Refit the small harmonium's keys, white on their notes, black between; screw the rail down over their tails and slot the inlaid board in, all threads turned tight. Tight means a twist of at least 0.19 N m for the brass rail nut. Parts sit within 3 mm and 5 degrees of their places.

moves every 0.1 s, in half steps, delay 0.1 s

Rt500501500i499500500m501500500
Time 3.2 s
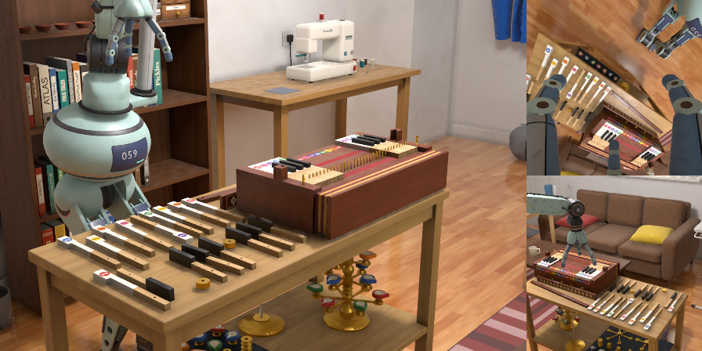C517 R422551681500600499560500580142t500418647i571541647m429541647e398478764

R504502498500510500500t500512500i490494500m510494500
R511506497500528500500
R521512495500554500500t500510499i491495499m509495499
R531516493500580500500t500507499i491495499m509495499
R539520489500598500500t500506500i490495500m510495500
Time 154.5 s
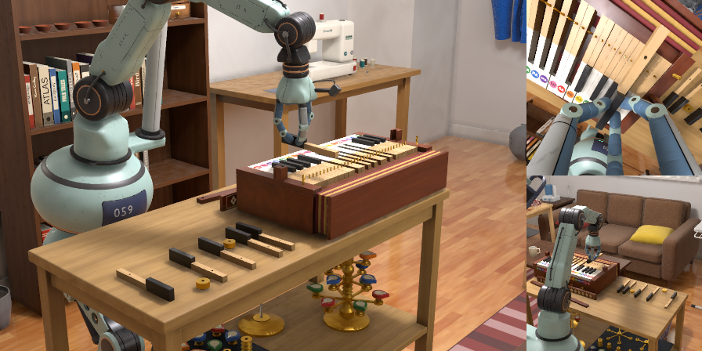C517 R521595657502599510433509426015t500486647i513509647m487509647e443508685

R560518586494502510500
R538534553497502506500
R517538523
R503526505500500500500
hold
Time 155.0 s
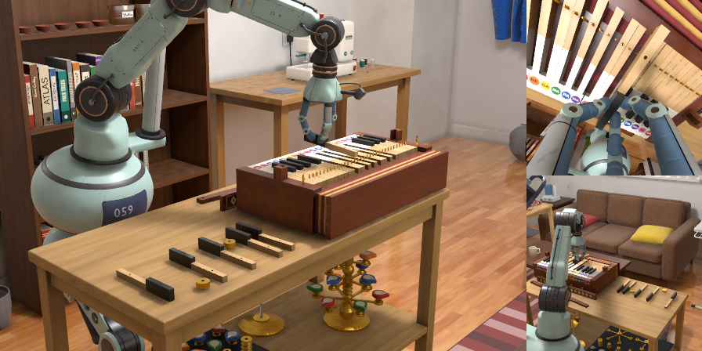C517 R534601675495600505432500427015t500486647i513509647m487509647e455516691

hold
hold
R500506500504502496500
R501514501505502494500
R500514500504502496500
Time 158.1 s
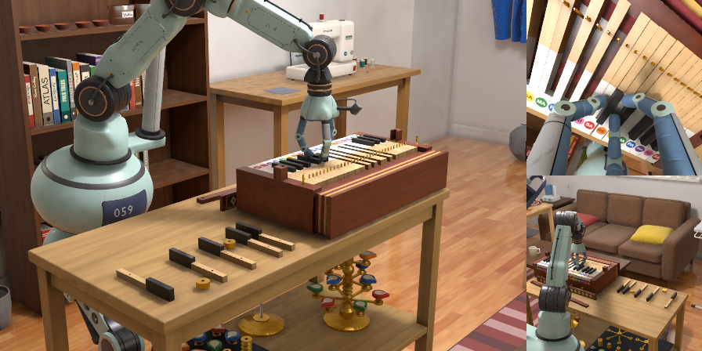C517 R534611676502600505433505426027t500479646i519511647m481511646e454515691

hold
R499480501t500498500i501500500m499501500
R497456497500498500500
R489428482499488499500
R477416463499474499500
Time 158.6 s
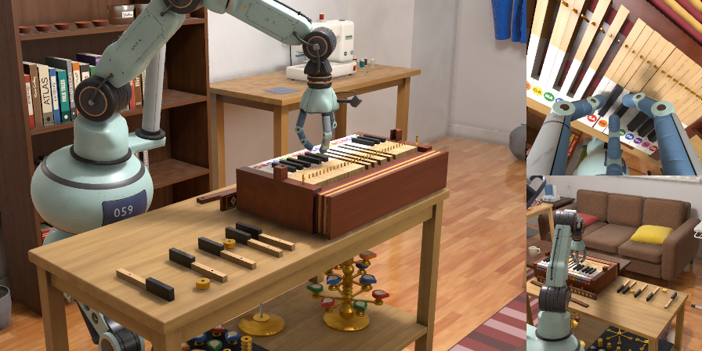C517 R533604675502600504434505425029t500477646i520511647m481511646e453513691

R458432433499454499500
R442466408499438499500
R436496397499428499500
R436516397497428500500
R436526397497428500500
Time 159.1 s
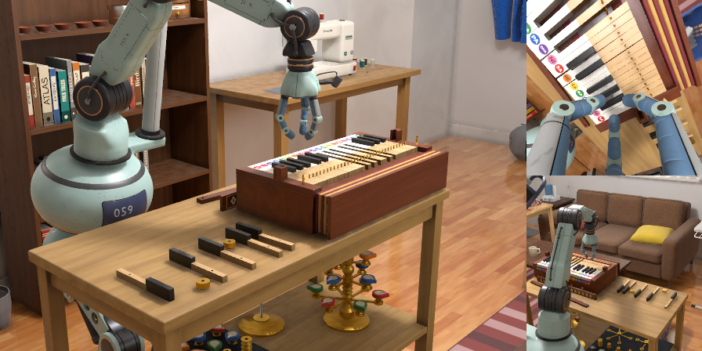C517 R520594654502600504480504402029t500477646i520511647m480511646e443507686

R436530397499428499500
R436532397499426499500
R436534400499426499500
R436534397496428499500
R436532397496428499500
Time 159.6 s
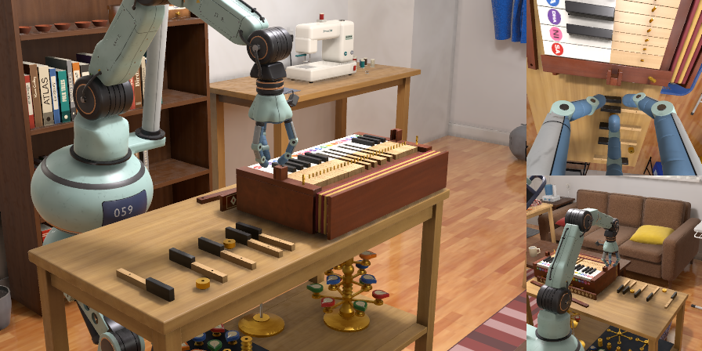C517 R502602626501600503546502411030t500477646i520511647m480511646e438508676

R436532397499428499500
R436532400499428499500
R436532397497426500500
R436532397497426500500
R436532397497426500500
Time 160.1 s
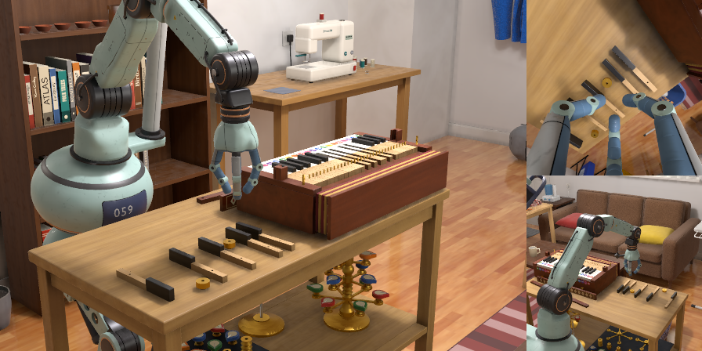C517 R482612596501600502594500466030t500477646i520511647m480511646e435517660

R436534397499428499500
R436534397497428497500
R436534397496428499500
R438532399497428500500
R438532399497428500500
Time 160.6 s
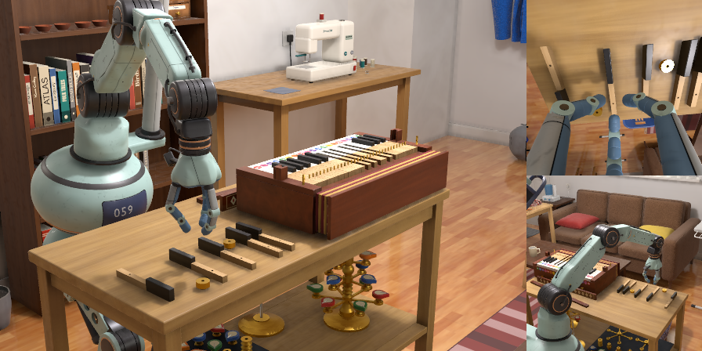C517 R466620570501600501596499526030t500477646i520511647m480511646e431528646

R439534403497430500500
R444534410497436500500
R462534437497456500500
R480532466497476500500
R494520486499488499500
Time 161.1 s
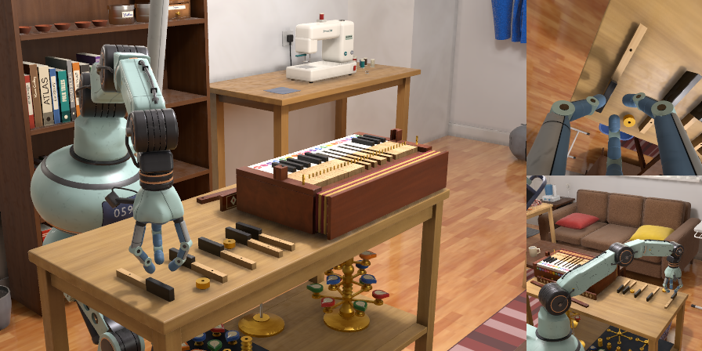C517 R452629549500600500570500572030t500477646i520511647m480511646e425551631

hold
hold
hold
hold
R497510503499502501500
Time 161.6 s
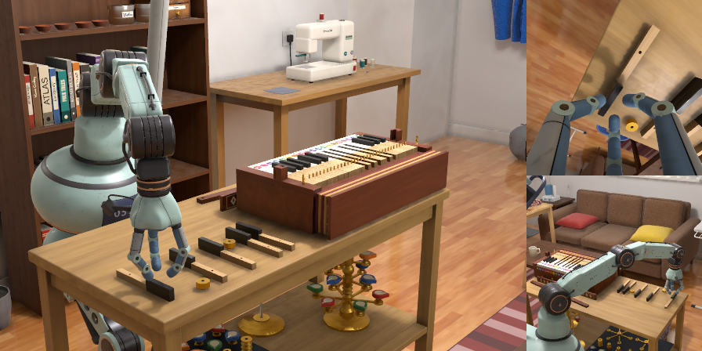C517 R451631548501600500567500574030t500477646i520511647m480511646e424554629

R496522504
R497528503
R500526500
R500516500
hold
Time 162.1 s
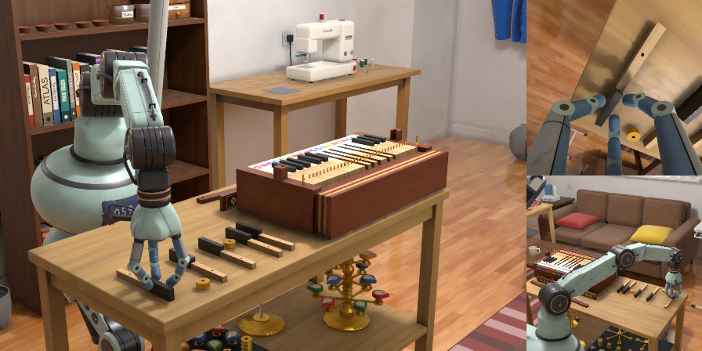C517 R451636548500600500568500573030t500477646i520511647m480511646e424555629

hold
hold
Rt500510500i494497500m506496500
Rt500511500
hold
Rt500508499i495497500m504497500
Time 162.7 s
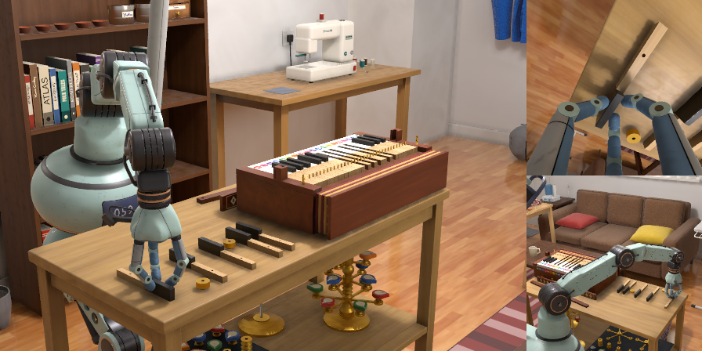C517 R451636548500600499568500573019t500484647i516510647m484510647e424555629

Rt500511498i494495499m506495499
Rt500514496i492493498m507494498
Rt500516494i492491496m508491497
Rt500517491i493489494m508489495
Rt500517488i496488494m506487493
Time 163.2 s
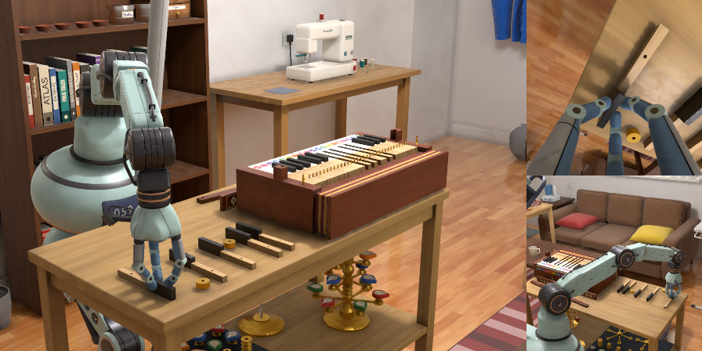C517 R451636548500600499568500573015t500487649i513510648m487510648e424555629

hold
hold
hold
R500482500
R501458501
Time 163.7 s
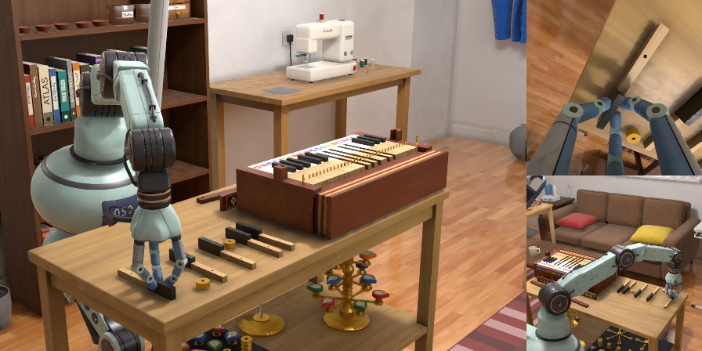C517 R451636548500600499568500573014t500487647i513510647m488510646e424555629

R505428507500506500500
R511406518500512500500
R526398540501526501500
R542404564501542501500
R554424583501556501500
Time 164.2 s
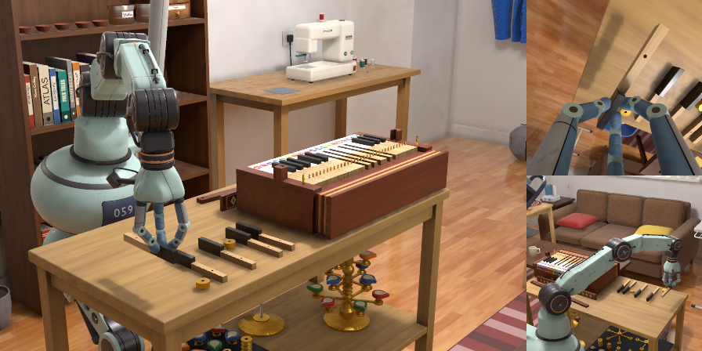C517 R454617553500600499575500566014t500487647i513510647m488510646e425543634

R561442594501564501500
R567460602501568501500
R568472607501570501500
R571480609503572503500
R571482609503572503500
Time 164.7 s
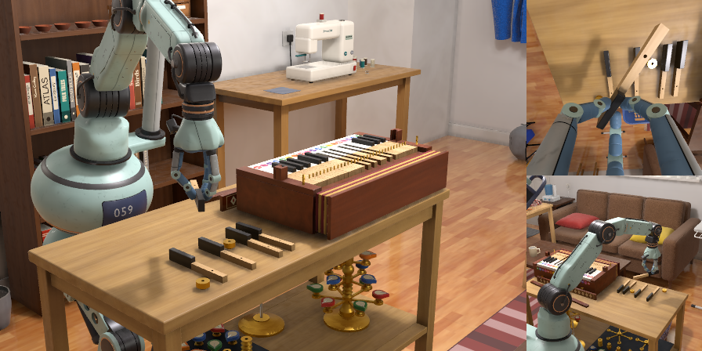C517 R473601581499600500600501506014t500487647i513510647m488510646e432518656

R571486606501572501500
R570486605500574503500
R570486608500574503500
R570484608500572503500
R570484608501572501500
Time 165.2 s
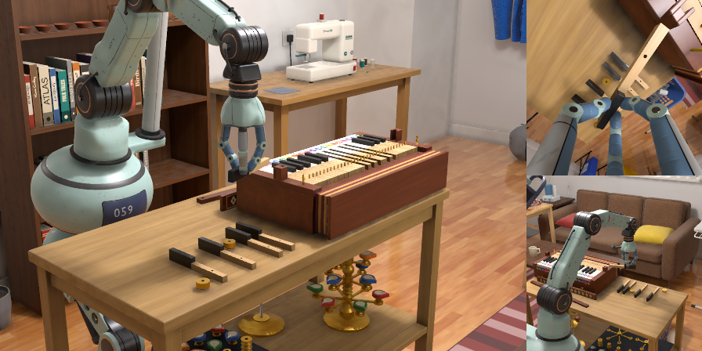C517 R490598608497600501585503447014t500487647i513510647m488510646e435511668

R570486605501572501500
R571486606500574503500
R571486606500574503500
R571484606500572503500
R570484608499574504500
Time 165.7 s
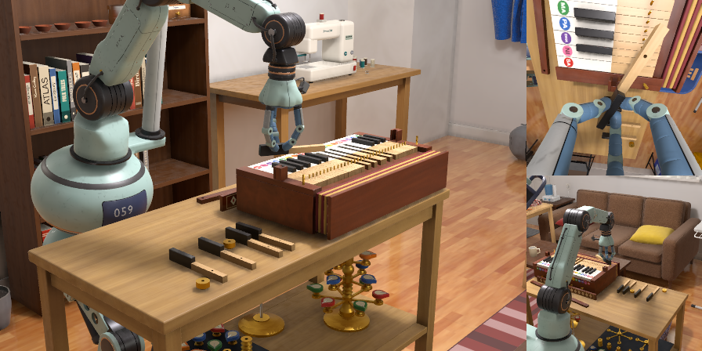C517 R510594637497600503532504405014t500487647i513510647m488510646e441509679

R570486608499574504500
R570486608497574503500
R571488606497574503500
R570496605499572501500
R561526594500564503500
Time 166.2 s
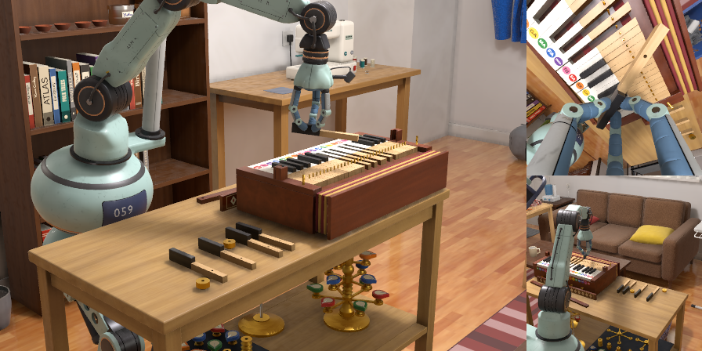C517 R531589669495600504459501409014t500487647i513510647m488510646e453514690

R551552578500554503500
R532558545499532501500
R512550516500512500500
R500528503
R499508499
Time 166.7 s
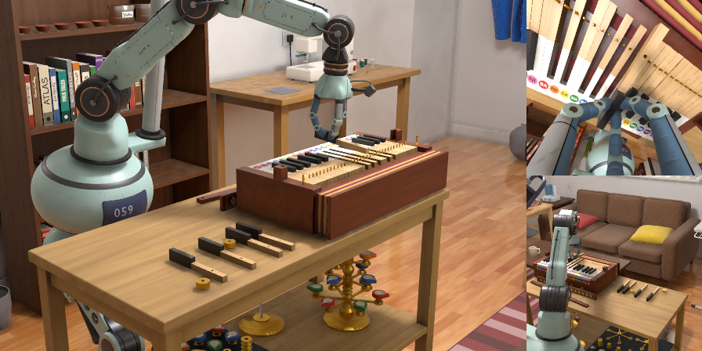C517 R541602683494600505432500427014t500487647i513510647m488510646e461520694

hold
R500500500
R500502500
R500506503497502500500
R502512504496504502500
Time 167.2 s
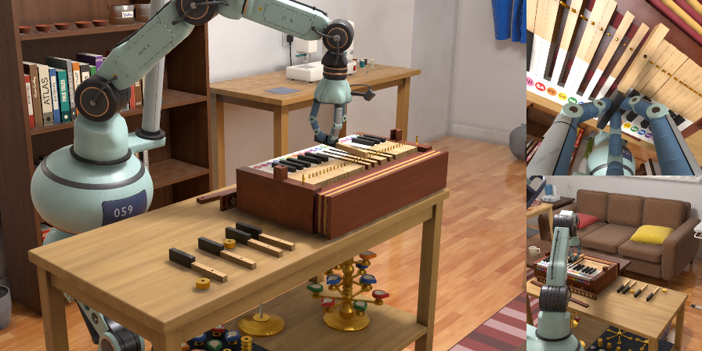C517 R541602683495600505432500427014t500487647i513510647m488510646e461520694

R502514504497504500500
R501512501
R499510499
R499512499
R500510500
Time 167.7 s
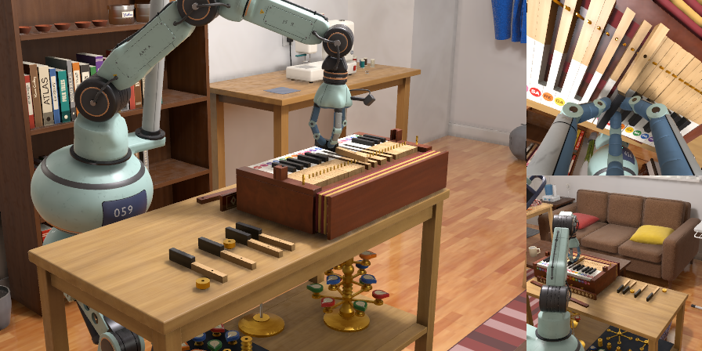C517 R541606683494600504430499429014t500487647i513510647m488510646e461521694

R500508500
R500508500500498500500
R500510500500496500500
R499516501496498496500
R497520503491502492500
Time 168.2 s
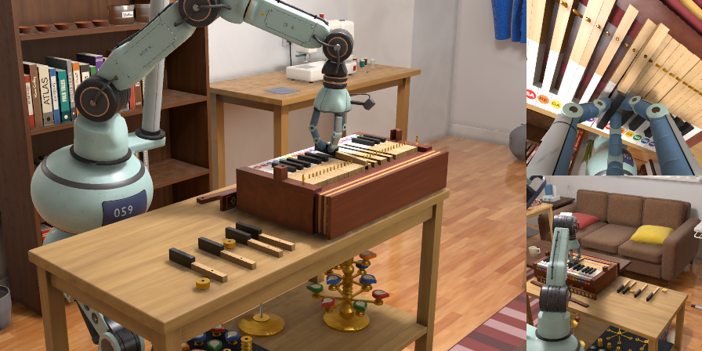C517 R541608683495600503431499427014t500487647i513510647m488510646e462521694

R497512500494500495500
R499504499499496499500
hold
hold
hold
Rt500501500i500499500m500499500
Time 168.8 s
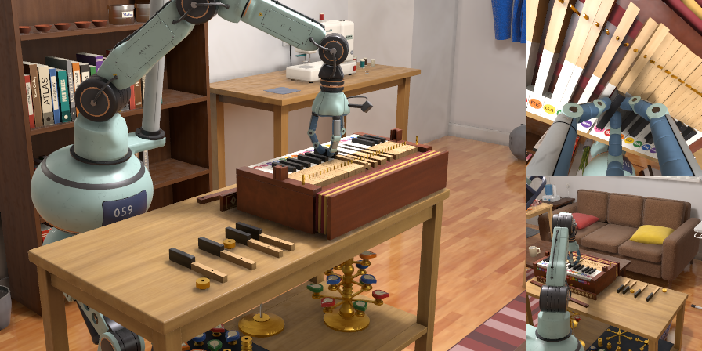C517 R541611683498600500432498427014t500487647i513510647m487510646e461520695

Rt500499500i499500500m501500500
Rt500498500i502501500m498501500
Rt500497499i504502500m496502500
Rt500495499i506502500m494502500
Rt500495499i505501500m495501500
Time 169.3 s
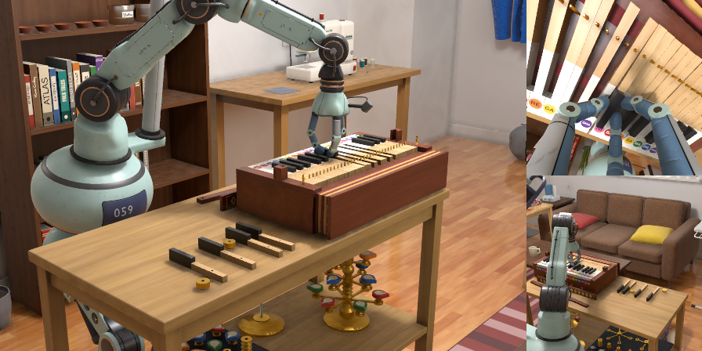C517 R541611683498600500432498427021t500483647i515512647m485512647e461520695

Rt500497500i502499500m498499500
hold
hold
R501500501m500499500
hold
hold
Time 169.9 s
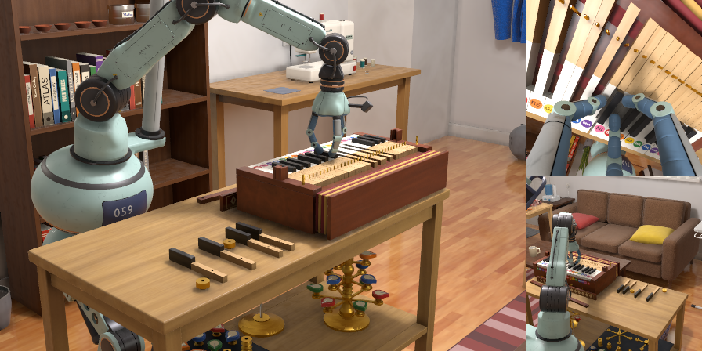C517 R541611684498600500432498427027t500479647i518511647m482511647e461520695

hold
R500480500t500499500i501500500m499501500
R494460495
R474450469
R452452436
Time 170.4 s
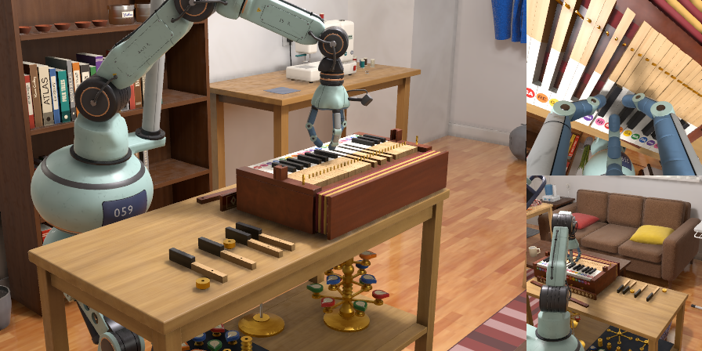C517 R539604681498600500432498427029t500478647i519511647m481511647e457516694

R436468413501500499500
R427488405
R424498402
R423500400
R423500400
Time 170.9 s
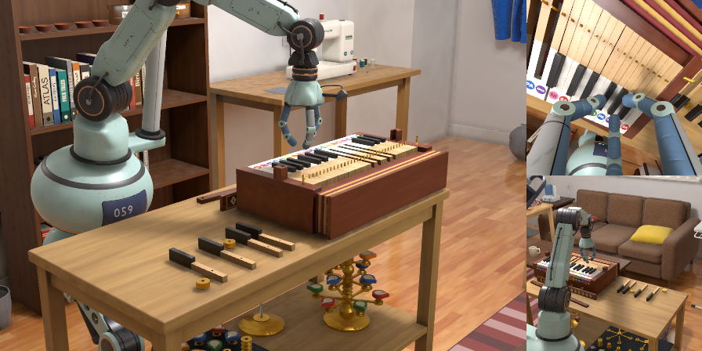C517 R521600658499600500432500427029t500478647i519511647m481511647e446509688

R425500401
R425500401
R425500401499500499500
R425500401
R423500400
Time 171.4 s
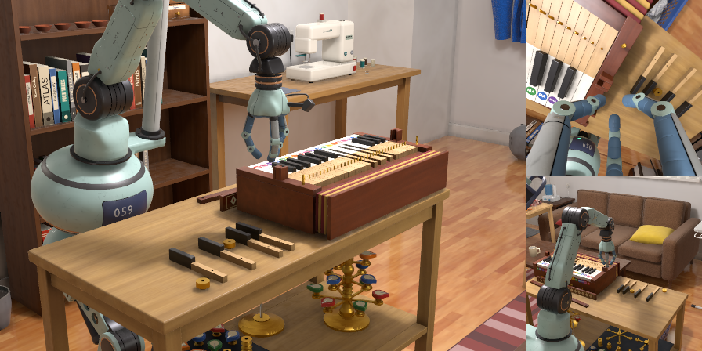C517 R500600631500600500432500427029t500478647i519511647m481511647e436505680

R425500401
R425500401
R425504401
R423510400
R426520402500500500500
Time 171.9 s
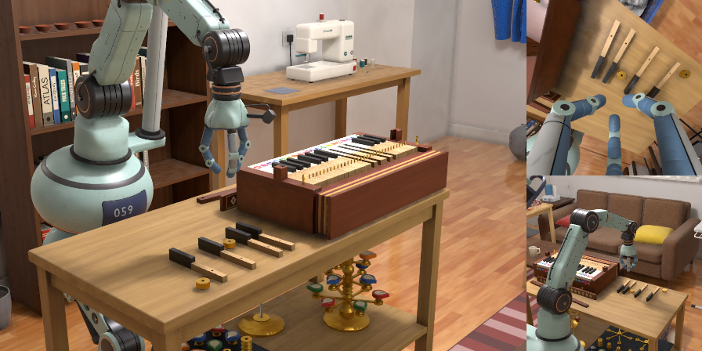C517 R479600604500600500432500427029t500478647i519511647m481511647e430507670

R429534405
R436556416
R443576425
R459592444
R474598466
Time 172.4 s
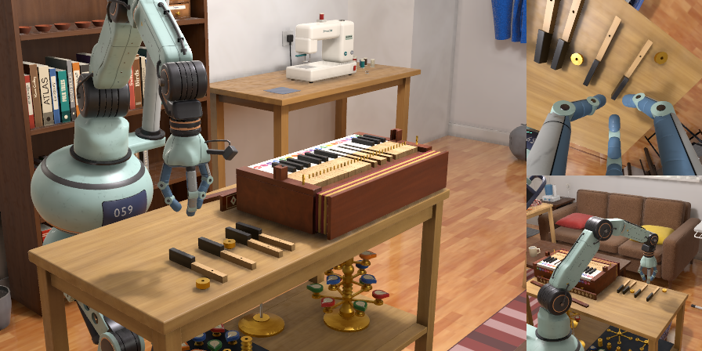C517 R461615581500600501432501427029t500478647i519511647m481511647e427517655

R486582485
R496556496
R500528500499500499500
hold
hold
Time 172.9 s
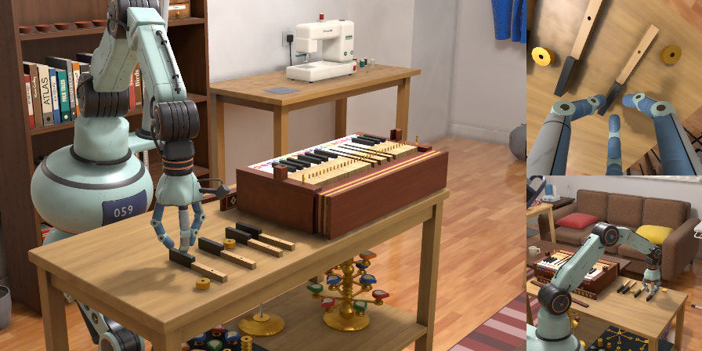C517 R458631578500600500432500427029t500478647i519511647m481511647e428525647

hold
hold
R504512498
R506524500500502500500
R504528498
R501524499
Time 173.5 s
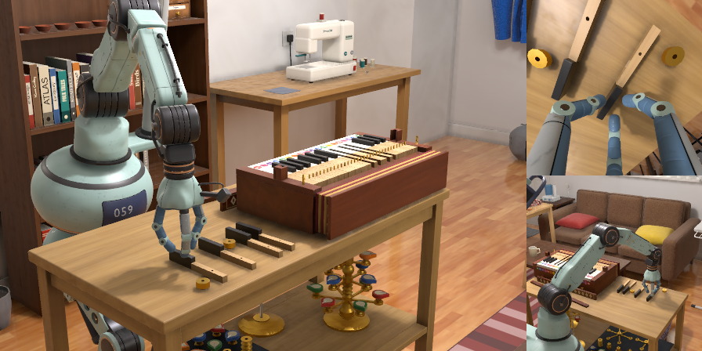C517 R459633578500600500431500427029t500478647i519511647m481511647e429527647

R500516500
hold
hold
hold
Rt500511500i494497500m506496500
hold
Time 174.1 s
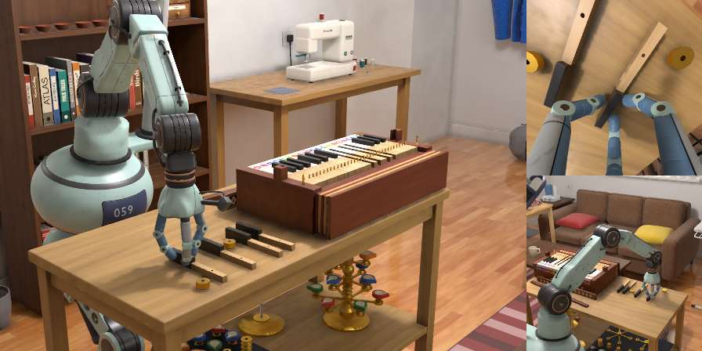C517 R459636578500600500431500427029t500478647i519511647m481511647e429528646

Rt500508500i495497500
Rt500507499i496496499m505496499
Rt500510497i495494498m506494498
Rt500513495i494492497m507493497
Rt500515493i493491496m507491496
Rt500517491i493489495m507490495
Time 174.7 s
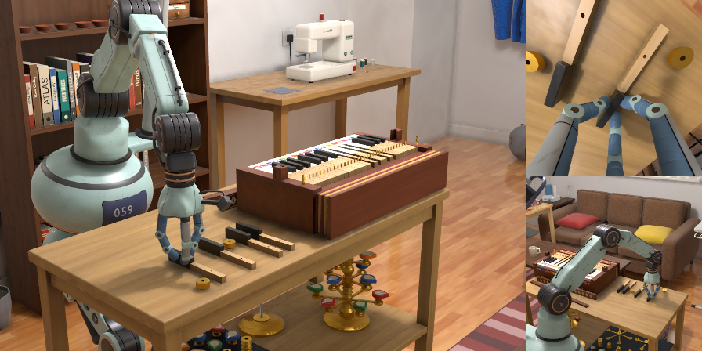C517 R459636578500600500431500427016t500486648i514510648m487510648e429528646

Rt500518489i492488493m506488494
hold
hold
hold
R500484500
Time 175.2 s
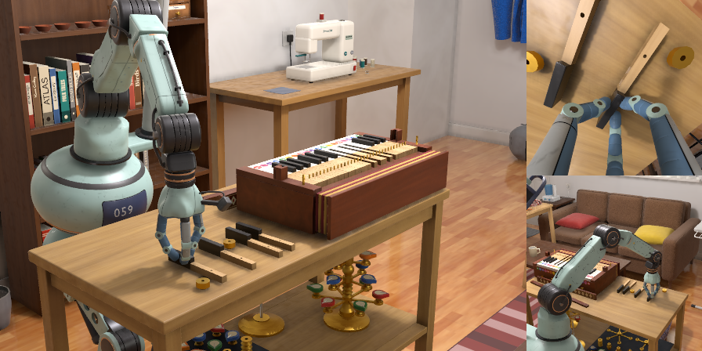C517 R459637578500600500431500427014t500486647i513509647m487509647e429528646

R501462501
R503432505
R511410515
R526402534
R541406553501500501500
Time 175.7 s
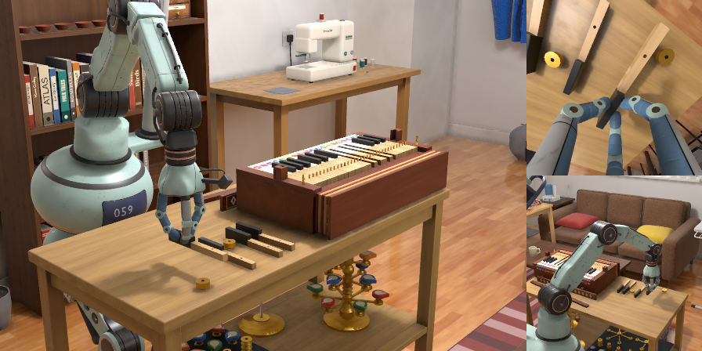C517 R460623579500600500431500427014t500486647i513509646m487509647e428522650

R555420571
R563440583501500501500
R569456591503500503500
R573466595
R575476596
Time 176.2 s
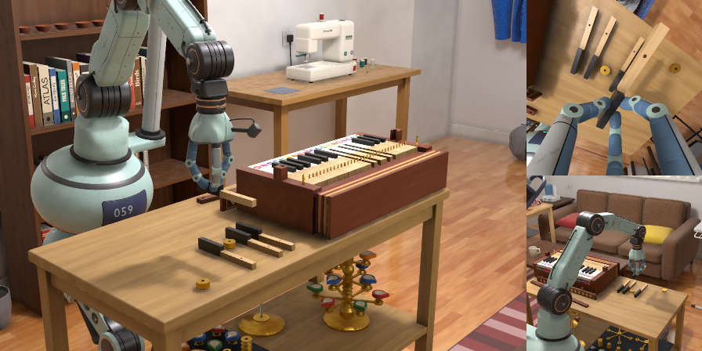C517 R475603599499600500431500427014t500486647i513509646m487509647e430510666

R575482599501500501500
R575482596
R575484596504500501500
R575484596
R576484598
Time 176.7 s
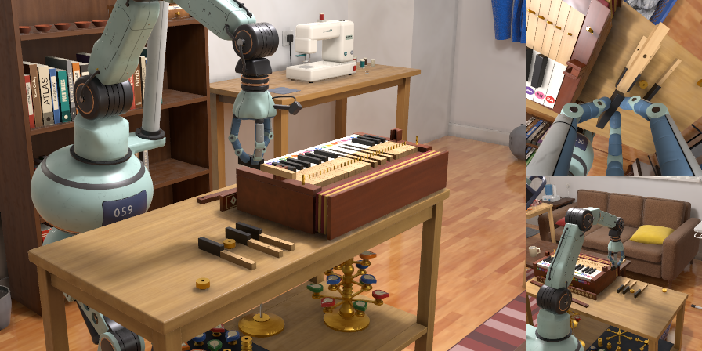C517 R496598625498600502431499427014t500486647i513509646m487509647e435506677

R576482598501500501500
R575482596
R575484596503500500500
R575486599
R575484599503500500500
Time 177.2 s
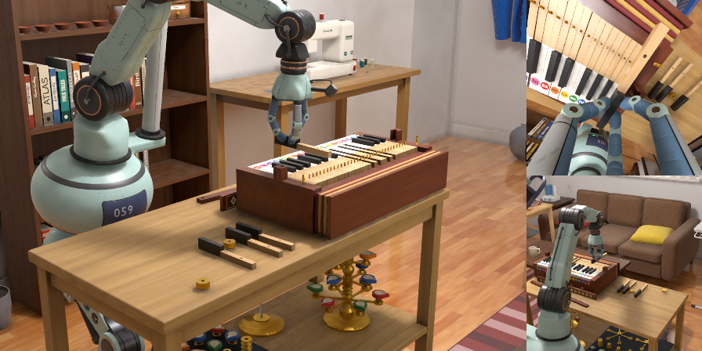C517 R517593652496600503431499427014t500486647i513509646m487509647e443508685

R575484596
R575488596503500503500
R575498596
R566526583
R552552568
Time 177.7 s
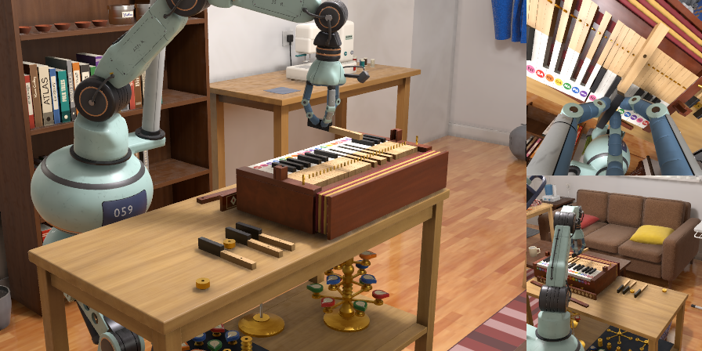C517 R538590678495600504431499427014t500486647i513509646m487509647e457516693

R529558539
R512546513
R501526501
hold
hold
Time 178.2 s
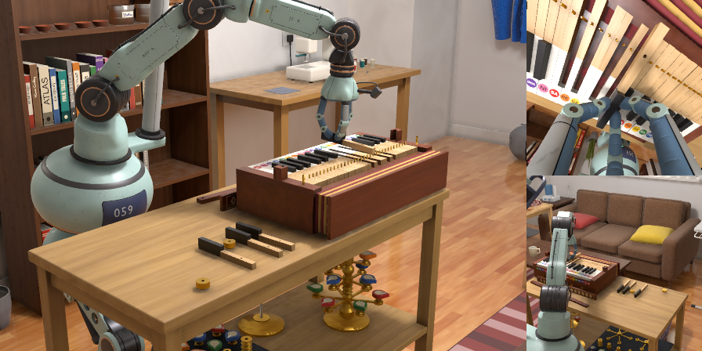C517 R545602688495600505431500427014t500486647i513509646m487509647e464523696

hold
R501506501503504500500
R503512503504506501500
R501514501504504501500
R501514501
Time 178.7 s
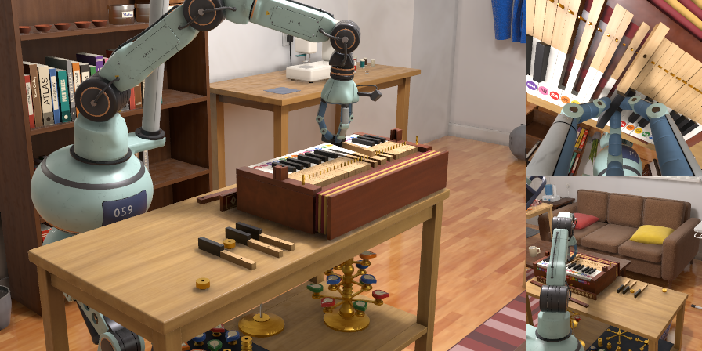C517 R546604688495600507429501429014t500486647i513509646m487509647e465524695

R500512500
R500512500
R500510500500502500500
R500508500
R499506501499498499500
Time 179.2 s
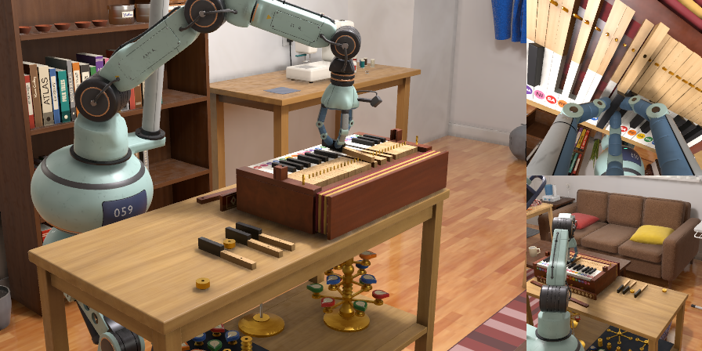C517 R546607688495600508429501430014t500486647i513509646m487509647e465525695

R499508501499496499500
R499516501496498496500
R499520501493502493500
R499512501494500495500
R497504500497496497500
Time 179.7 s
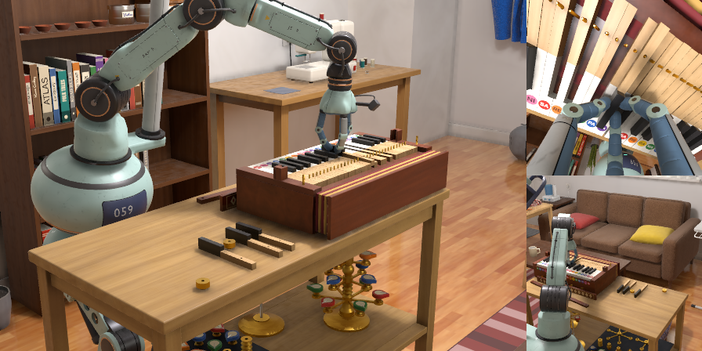C517 R546610689498600504429501429014t500486647i513509646m487509647e464524696

R497500497
R497500497500496500500
hold
R500500500
hold
hold
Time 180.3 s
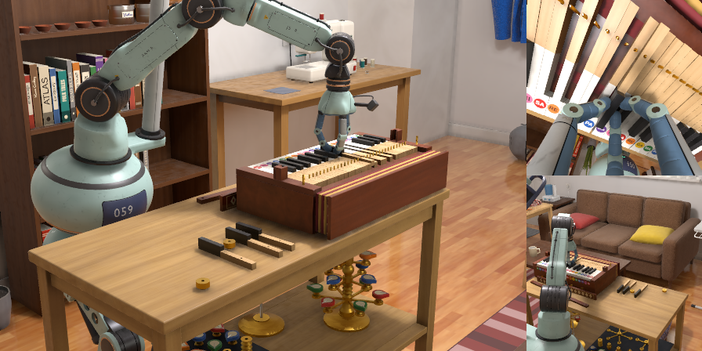C517 R545611688498600503432501427014t500486647i513509646m487509647e463523696

Rt500502499i500499500m499499500
Rt500501500m500499500
Rt500499500i501500500m499500500
Rt500498500i503501500m498501500
Rt500496499i504502500m496502500
Rt500494499i506502500m494502500
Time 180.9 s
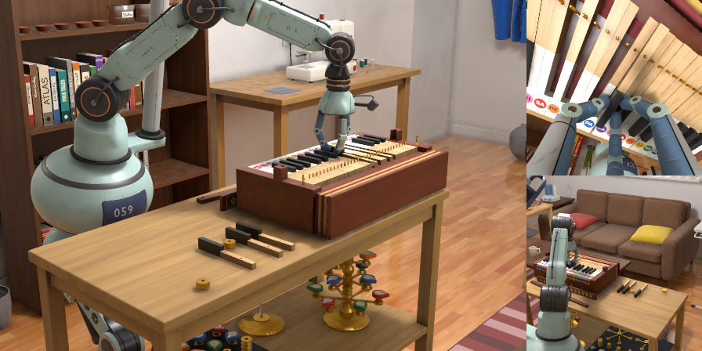C517 R545611688498600503432501427018t500483648i514510647m486510647e464523696

Rt500496499m497500500
Ri503500500
hold
Rt500501500
R501500501
